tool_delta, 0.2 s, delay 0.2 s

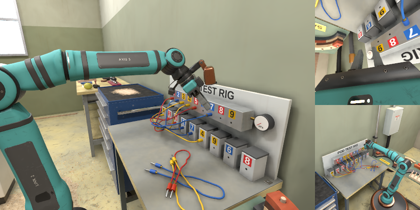R 194 203 671, 62 77 -15, 24 0 97, 27. Camera 479, -1 28 96, 100 2 0

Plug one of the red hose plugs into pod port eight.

R517446502526500531500
